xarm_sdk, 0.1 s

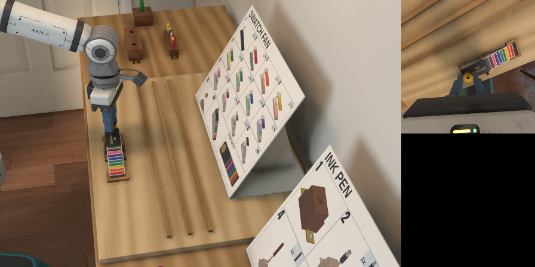R 533 56 74, 0 0 -100, -8 -100 0, 23. Camera 861 -1154 1003, -7 79 -61, 100 9 0
arm.set_servo_cartesian([532.7, 56.4, 74.4, -179.8, 0.0, -4.5])
arm.set_gripper_position(180)

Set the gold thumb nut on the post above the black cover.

arm.set_servo_cartesian([532.9, 56.4, 70.2, -179.8, 0.0, -4.5])
arm.set_gripper_position(107)
